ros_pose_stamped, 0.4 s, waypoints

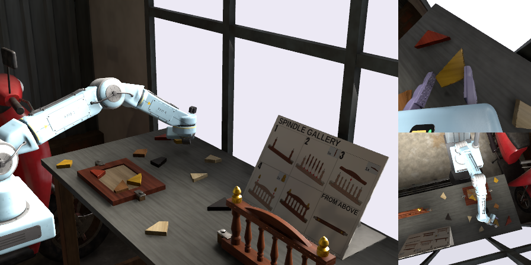R 830 147 59, 50 62 -61, 78 -63 -1, 57. Base. Camera -261 -1470 842, 54 76 -36, 81 -58 -1
pose: {position: {x: 0.8305, y: 0.1469, z: 0.0591}, orientation: {x: -0.809, y: -0.386, z: -0.398, w: 0.193}}
gripper: {position: 0.0568}
base: {forward: 0.0000, left: 0.0000, turn_left: 0.000}

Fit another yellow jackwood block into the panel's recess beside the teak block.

pose: {position: {x: 0.6760, y: 0.1120, z: 0.0798}, orientation: {x: -0.726, y: -0.481, z: -0.411, w: 0.270}}
gripper: {position: 0.0503}
base: {forward: 0.0000, left: -0.0001, turn_left: 0.000}
